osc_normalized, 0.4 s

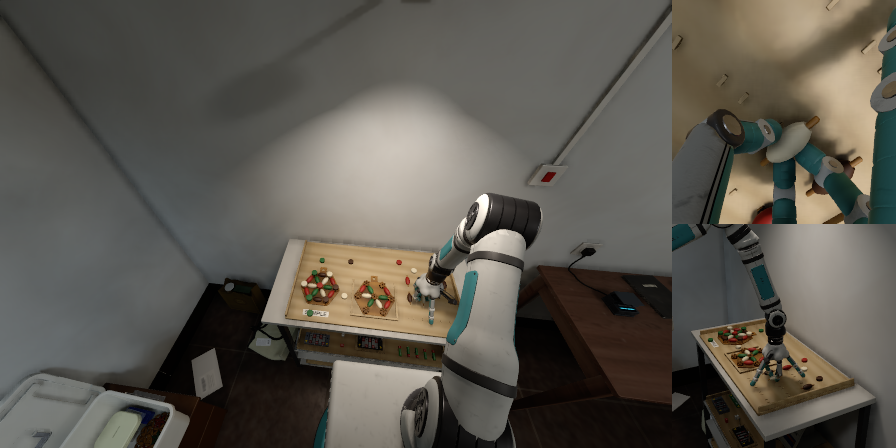R 521 -134 34, 0 -1 -100, 18 98 -1, 17, tips 0 -16 146, 101 -33 139, 9 14 146, -9 13 146, -103 -33 138. Base. Camera 24 194 954, 70 7 -71, 10 -99 0

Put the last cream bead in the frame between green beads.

[0.014, 0.139, 0.213, 0.023, -0.011, -0.102, 0.97, 0.000, 0.000, 0.000, -0.008, 0.003, 0.006, 0.004, -0.005, 0.007, 0.000, 0.000, 0.000, 0.038, 0.012, 0.027, 0.000, 0.000, 0.000]
